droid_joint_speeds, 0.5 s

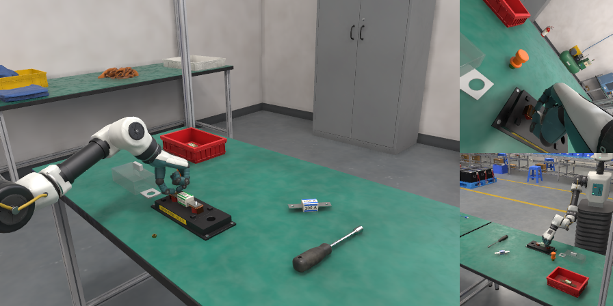R joints 32 1 75 -18 -72 13, 599 -302 42, -5 -18 -98, 96 -29 0, 0, tips 17 36 106, 18 57 109, 7 43 66, -10 41 58, -21 40 53. Torso joints 351. Base. Camera -122 -950 513, 78 51 -35, 53 -84 -4

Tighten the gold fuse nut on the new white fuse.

[0.37, -0.21, -0.90, -1.01, -0.44, 2.09, 1.00, 0.000, -0.007, 0.003, -0.002, 0.007, 0.004, 0.000, 0.002, -0.003, -0.002, 0.002, -0.001, -0.001, 0.003, -0.004, 0.000, 0.000, 0.000, 0.000]
